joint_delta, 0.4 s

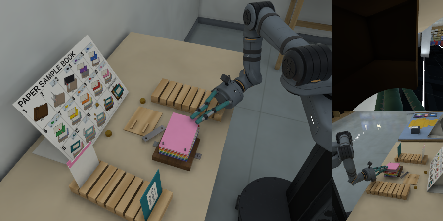R joints -15 85 83 118 44 86 -80, 497 28 94, 68 72 -17, -66 49 -57, 16. Torso joints 844. Base. Camera 514 709 832, 9 -69 -72, -99 -13 0

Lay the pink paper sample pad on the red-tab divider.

R538506499491458488521500 B500500500
